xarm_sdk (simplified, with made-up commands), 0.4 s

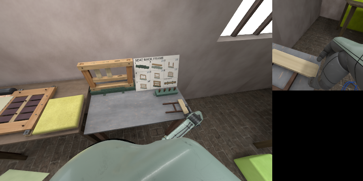R 56 -663 47, 35 -23 -91, -55 -84 0, 36, tips 19 18 149, 20 94 150, 8 53 89, -13 48 79. Base. Head -40 50. Camera 89 -50 833, 49 -41 -77, -64 -77 0
arm.set_servo_cartesian([55.7, -663.2, 47.1, -179.8, -25.0, -33.2])
arm.set_gripper_position(265)
arm.move_thumb(19.5, 18.1, 148.5)
arm.move_index(19.6, 93.7, 149.8)
arm.move_middle(8.1, 52.6, 89.5)
arm.move_ring(-13.4, 48.4, 79.2)
base.move(0.0, 0.0, 0.0)
head.move(-40.0, 50.0)

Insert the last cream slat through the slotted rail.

arm.set_servo_cartesian([57.6, -664.4, 28.2, -179.9, -25.0, -33.2])
arm.set_gripper_position(266)
arm.move_thumb(19.4, 17.9, 148.5)
arm.move_index(19.6, 93.6, 149.8)
arm.move_middle(8.1, 52.6, 89.6)
arm.move_ring(-13.9, 48.7, 79.3)
base.move(0.2, 0.0, 0.0)
head.move(-39.9, 50.0)
